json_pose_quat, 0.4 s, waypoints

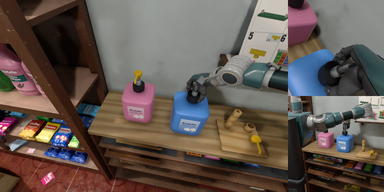R 582 -223 213, 1 0 -100, 94 34 1, 54, tips 15 11 124, 24 81 125, 6 81 125, -10 41 66, -22 39 59. Base. Camera 135 -4 650, 71 1 -71, 1 -100 0
{"arm": {"position": [0.582, -0.223, 0.213], "rotation": [0.003, 0.573, 0.819, 0.004], "gripper": 0.054, "thumb": [0.015, 0.011, 0.124], "index": [0.024, 0.081, 0.125], "middle": [0.006, 0.081, 0.125], "ring": [-0.010, 0.041, 0.066], "little": [-0.022, 0.039, 0.059]}, "base": [0.000, 0.000, 0.000]}

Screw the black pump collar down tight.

{"arm": {"position": [0.581, -0.222, 0.213], "rotation": [0.000, 0.628, 0.778, 0.003], "gripper": 0.038, "thumb": [0.016, 0.020, 0.124], "index": [0.023, 0.076, 0.125], "middle": [0.006, 0.076, 0.125], "ring": [-0.010, 0.041, 0.064], "little": [-0.021, 0.039, 0.059]}}
